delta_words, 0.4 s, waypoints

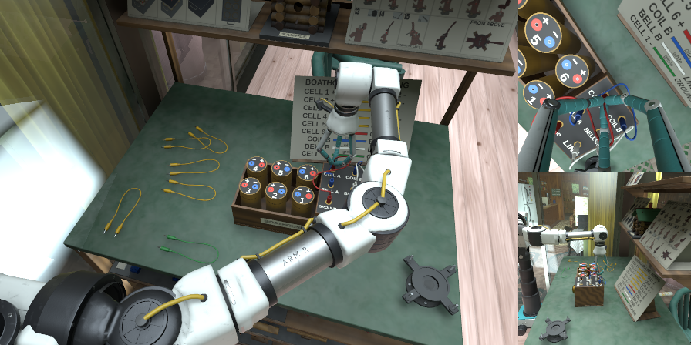R 198 793 663, 0 100 0, 98 0 22, 1, tips 0 -7 198, 6 3 198, -6 3 198. Base. Camera 992, -3 78 62, 100 3 0

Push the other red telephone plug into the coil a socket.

R right 2 down 16 near 1 tipaway 0 open 16t500515494i478488490m522488490 B500500500
